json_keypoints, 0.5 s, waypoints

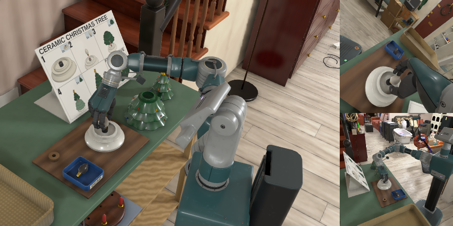R 448 -353 91, 1 -1 -100, 19 98 -1, 36, tips 15 22 124, 24 72 125, 6 72 125, -10 40 66, -22 39 59. Camera 84 654 1075, 10 -75 -65, -97 -23 11
{"arm": {"points": [447.1, -351.6, 211.1, 442.7, -380.3, 91.4, 453.3, -325.8, 90.9], "thumb": [15.1, 21.7, 124.0], "index": [23.6, 72.1, 125.3], "middle": [5.8, 72.3, 125.3], "ring": [-10.0, 40.0, 66.0], "little": [-21.6, 39.4, 59.4]}}

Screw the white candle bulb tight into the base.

{"arm": {"points": [447.0, -351.0, 212.1, 469.5, -368.3, 92.2, 424.9, -334.4, 92.0], "thumb": [15.2, 21.8, 124.0], "index": [24.1, 72.6, 125.2], "middle": [5.8, 72.9, 125.3], "ring": [-10.1, 40.0, 65.8], "little": [-21.4, 39.4, 59.4]}}
